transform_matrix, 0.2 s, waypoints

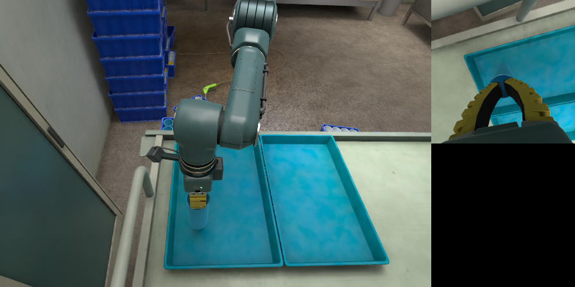R 171 481 785, 0 1 -100, 0 -100 -1, 8. Base. Camera 169 764 1299, -7 -65 -76, -100 5 5
matrix: 1.000 0.000 0.003 0.171 0.000 -1.000 0.008 0.481 0.003 -0.008 -1.000 0.785; gripper: 0.008
base: 0.000 0.000 0.000

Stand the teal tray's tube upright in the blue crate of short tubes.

matrix: 1.000 0.000 0.002 0.171 0.000 -1.000 0.005 0.448 0.002 -0.005 -1.000 0.819; gripper: 0.011
